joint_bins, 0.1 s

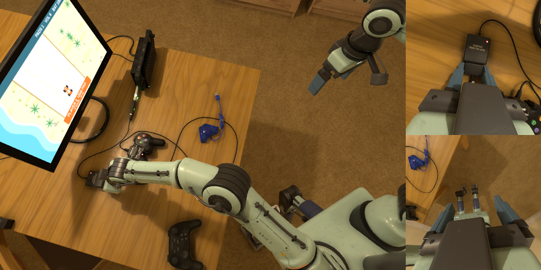R joints -32 9 -4 82 -21 89 27, 328 -118 318, 0 0 -100, 0 -100 0, 94. L joints 3 51 -54 65 30 33 6, 467 560 18, 28 38 -88, 81 -59 0, 43. Torso joints 252. Camera 168 379 893, 31 -20 -93, -50 -87 2

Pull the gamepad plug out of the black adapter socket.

127 129 129 130 126 125 127 209 125 119 127 130 124 133 123 90 128
